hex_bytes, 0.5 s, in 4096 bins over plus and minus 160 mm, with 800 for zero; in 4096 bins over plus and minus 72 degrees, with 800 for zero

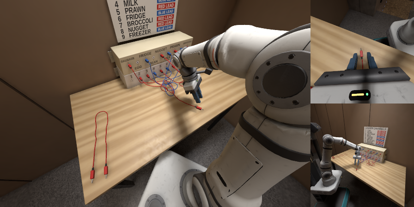R 229 408 356, 50 81 -30, -51 -1 -86, 29. Base. Head 26 52. Camera 491, 0 78 62, 100 0 0

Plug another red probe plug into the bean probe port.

7B47F18D07D97FB831BD0800800800800800
